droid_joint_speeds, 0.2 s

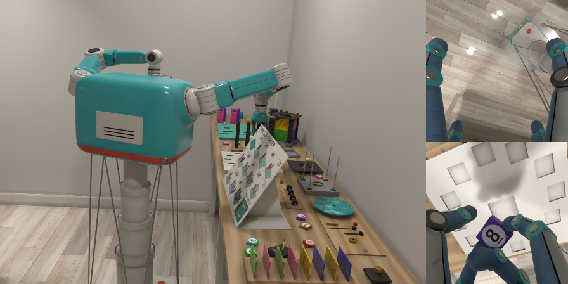R joints 97 73 -110 92 -71 66 74, 489 -397 146, 0 0 -100, -71 71 0, 7, tips 0 -38 123, 19 0 125, 0 -18 79, -24 0 126. L joints 96 48 -67 112 -75 95 -8, 378 109 276, 0 0 -100, -5 -100 0, 126, tips 0 73 123, 73 0 123, 0 -73 123, -73 0 123. Torso joints 468. Base. Camera -1355 -737 665, 92 28 -29, 31 -95 6

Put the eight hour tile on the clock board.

[0.02, -0.79, -0.19, -0.36, 0.14, -0.29, 1.37, 0.95, 0.000, 0.000, 0.000, 0.000, 0.000, 0.000, 0.000, 0.000, 0.000, 0.000, 0.000, 0.000, 0.01, 0.00, 0.01, 0.00, 0.01, 0.00, 0.00, 0.00, 0.000, 0.000, 0.000, 0.000, 0.000, 0.000, 0.000, 0.000, 0.000, 0.000, 0.000, 0.000, -0.003, 0.000, 0.000, 0.00]
